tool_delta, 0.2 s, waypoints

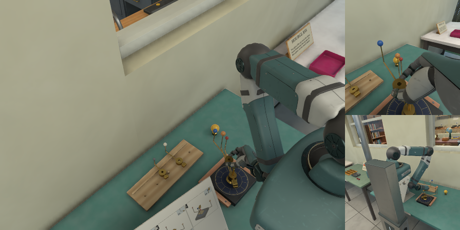R 185 916 594, -63 73 25, 37 0 93, 13, tips 15 28 124, 15 67 125, 7 45 63. Base. Camera 1062, -3 74 67, 100 3 0

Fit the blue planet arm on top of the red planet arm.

R501501501500500500487t502519494i503482494m500499501 B471500500
